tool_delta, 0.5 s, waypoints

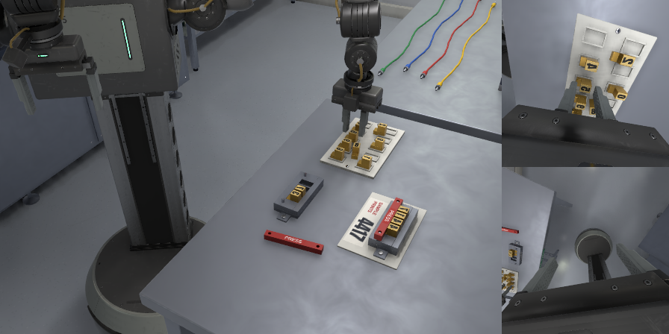R -355 460 787, 0 100 0, -100 0 -5, 110. L 225 731 1071, 0 100 0, 85 0 -53, 31. Camera 779, -3 62 79, 100 5 0

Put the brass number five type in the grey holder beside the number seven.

R500500500 L501501512500500500500
